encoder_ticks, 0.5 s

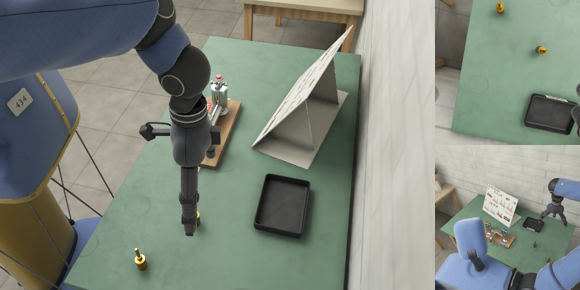R joints 150 39 -135 123 -65 35 73, 617 -261 313, 0 0 -100, 0 100 0, 152, tips 0 -92 177, 15 90 178, -15 90 178. Torso joints 650. Base. Camera 725 -707 894, -10 69 -72, 99 11 -3
3751,2495,508,3446,1304,2445,2881,152,0,-92,177,15,90,178,-15,90,178,650,0,0,2048

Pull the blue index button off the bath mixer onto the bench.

3751,2495,507,3445,1303,2445,2878,152,0,-92,177,15,90,178,-15,90,178,650,-55,113,2029
